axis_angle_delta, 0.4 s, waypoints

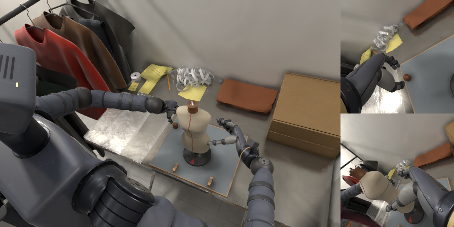R 511 -184 245, -20 96 -18, 98 20 0, 96, tips 15 -13 123, 21 104 125, 4 107 125, -13 107 121, -28 105 102. L 574 90 94, 0 -4 -100, -97 -23 1, 46, tips 15 -17 124, 23 -77 126, 7 -78 125, -10 -40 66, -21 -39 59. Base. Camera 44 -444 1005, 45 47 -76, 59 -79 -14

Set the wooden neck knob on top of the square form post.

right position: 0.0 0.0 0.0; thumb: 0.0 -0.1 0.0; index: 0.0 0.2 0.0; middle: 0.0 0.0 0.0; ring: 0.0 0.0 0.0; little: 0.0 0.0 0.0
left position: -0.1 -0.1 -1.0; rotation: 0.69 0.11 0.71 2.9; gripper: 4.6; thumb: 0.0 0.0 0.0; index: 0.0 0.1 0.0; middle: 0.0 0.0 0.0; ring: 0.0 0.0 0.0; little: 0.0 0.0 -0.1
base: 0.0 0.0 0.0
